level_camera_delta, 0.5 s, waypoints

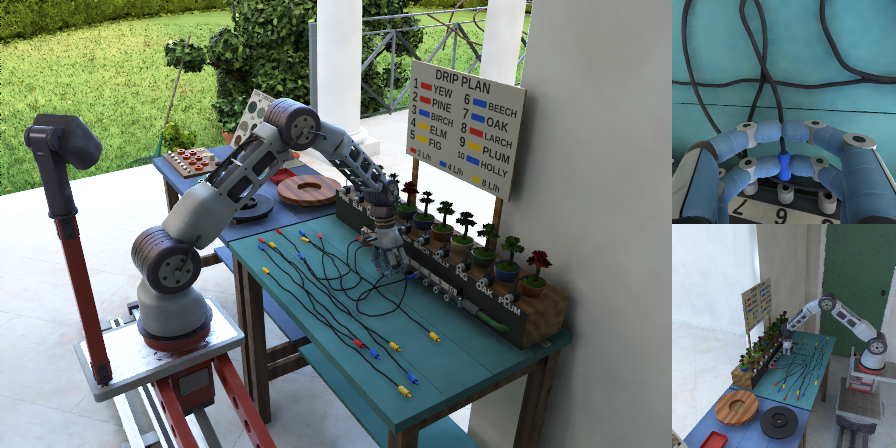R 164 883 1399, 13 97 -20, -51 24 83, 0, tips 19 -8 131, 18 5 131, -18 11 130, -18 -11 130. Base. Camera 915, 0 46 89, 100 0 0

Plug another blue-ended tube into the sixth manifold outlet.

R500500500t500516488i500475480m500477484r500523484 B500500500
